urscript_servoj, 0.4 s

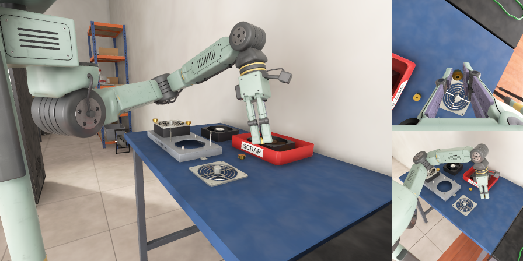R joints -24 93 65 113 72 93 -18, 564 -292 120, -10 -32 -94, -96 -22 17, 22. Torso joints 579. Base. Camera 95 -542 255, 68 70 -24, 72 -69 1
servoj([-0.4265, 1.6286, 1.1355, 1.9764, 1.2490, 1.6152, -0.3086])
rq_move(209)
set_torso([0.579])
set_base([0.000, 0.000, 0.0000])

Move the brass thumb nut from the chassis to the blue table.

servoj([-0.2211, 1.5922, 1.1589, 1.8603, 1.3656, 1.5834, 0.1269])
rq_move(228)
set_torso([0.582])
set_base([0.000, 0.000, -0.0001])
